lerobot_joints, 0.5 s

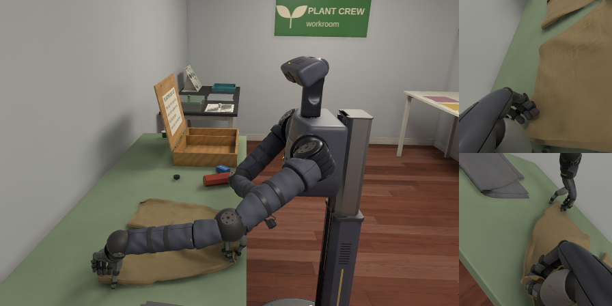R joints 46 -14 -95 99 7 -100 84, 312 216 832, 6 2 -100, 95 30 7, 0, tips 17 42 122, 21 56 126, 5 52 125, -13 48 122, -28 49 109. L joints 59 32 -50 37 93 -58 -75, 703 324 817, 16 3 -99, -53 85 -6, 54, tips 14 -11 125, 21 -80 125, 4 -80 125, -13 -80 121, -28 -82 109. Torso joints 692. Base. Camera 308 1288 1588, 2 -94 -33, -100 -3 2
{"right_j1.pos": 46.1, "right_j2.pos": -13.7, "right_j3.pos": -95.2, "right_j4.pos": 98.5, "right_j5.pos": 6.9, "right_j6.pos": -99.7, "right_j7.pos": 84.3, "right_grip.pos": 0, "right_thumb_x.pos": 16.9, "right_thumb_y.pos": 41.5, "right_thumb_z.pos": 122.5, "right_index_x.pos": 20.7, "right_index_y.pos": 55.8, "right_index_z.pos": 126.2, "right_middle_x.pos": 4.5, "right_middle_y.pos": 51.9, "right_middle_z.pos": 124.8, "right_ring_x.pos": -12.8, "right_ring_y.pos": 47.6, "right_ring_z.pos": 122.1, "right_little_x.pos": -27.9, "right_little_y.pos": 49.1, "right_little_z.pos": 109.5, "left_j1.pos": 59.3, "left_j2.pos": 32.2, "left_j3.pos": -50.0, "left_j4.pos": 37.3, "left_j5.pos": 93.2, "left_j6.pos": -58.0, "left_j7.pos": -75.4, "left_grip.pos": 56, "left_thumb_x.pos": 14.4, "left_thumb_y.pos": -10.6, "left_thumb_z.pos": 124.6, "left_index_x.pos": 20.5, "left_index_y.pos": -79.5, "left_index_z.pos": 125.3, "left_middle_x.pos": 4.0, "left_middle_y.pos": -79.9, "left_middle_z.pos": 125.1, "left_ring_x.pos": -12.9, "left_ring_y.pos": -80.0, "left_ring_z.pos": 121.3, "left_little_x.pos": -27.7, "left_little_y.pos": -82.4, "left_little_z.pos": 109.5, "t1.pos": 692.0, "forward.pos": 0.0, "left.pos": 0.0, "turn_left.pos": 0.0}

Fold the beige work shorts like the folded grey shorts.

{"right_j1.pos": 46.1, "right_j2.pos": -13.7, "right_j3.pos": -95.1, "right_j4.pos": 98.4, "right_j5.pos": 7.0, "right_j6.pos": -99.6, "right_j7.pos": 84.2, "right_grip.pos": 0, "right_thumb_x.pos": 18.4, "right_thumb_y.pos": 61.5, "right_thumb_z.pos": 113.5, "right_index_x.pos": 19.8, "right_index_y.pos": 39.3, "right_index_z.pos": 119.5, "right_middle_x.pos": 4.3, "right_middle_y.pos": 46.2, "right_middle_z.pos": 121.8, "right_ring_x.pos": -12.8, "right_ring_y.pos": 47.5, "right_ring_z.pos": 122.0, "right_little_x.pos": -27.1, "right_little_y.pos": 49.4, "right_little_z.pos": 109.4, "left_j1.pos": 59.2, "left_j2.pos": 31.7, "left_j3.pos": -49.7, "left_j4.pos": 36.2, "left_j5.pos": 93.7, "left_j6.pos": -57.9, "left_j7.pos": -76.6, "left_grip.pos": 41, "left_thumb_x.pos": 14.7, "left_thumb_y.pos": -19.1, "left_thumb_z.pos": 124.7, "left_index_x.pos": 20.5, "left_index_y.pos": -73.2, "left_index_z.pos": 125.3, "left_middle_x.pos": 4.0, "left_middle_y.pos": -73.5, "left_middle_z.pos": 125.0, "left_ring_x.pos": -12.9, "left_ring_y.pos": -72.0, "left_ring_z.pos": 121.3, "left_little_x.pos": -27.8, "left_little_y.pos": -74.5, "left_little_z.pos": 109.5, "t1.pos": 691.7, "forward.pos": 0.3, "left.pos": 0.0, "turn_left.pos": 0.0}
